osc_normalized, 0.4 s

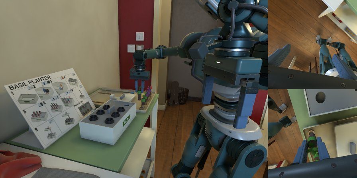R 341 -282 144, 1 1 -100, 91 -41 1, 24. L 253 329 293, 0 -1 -100, 0 -100 1, 110. Base. Camera 490 643 447, -12 -95 -30, -99 12 0

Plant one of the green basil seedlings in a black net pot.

[0.391, 0.336, 0.233, -0.005, 0.009, -0.015, 0.61, 0.000, 0.000, 0.000, 0.000, 0.000, 0.000, -1.00, 0.000, 0.000, 0.000]
